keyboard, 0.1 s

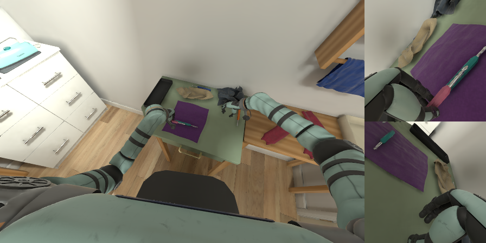R 260 596 416, 0 100 0, -74 0 68, 30, tips 13 18 105, 17 61 105, 4 60 105. L -68 591 371, 0 100 0, -36 0 -93, 9, tips 13 -27 105, 17 -48 106, 3 -48 106. Base. Camera 1398, -1 85 52, 100 1 0

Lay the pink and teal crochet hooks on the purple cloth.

R> d13 w2 q3 L> d11 f2 s4 x9
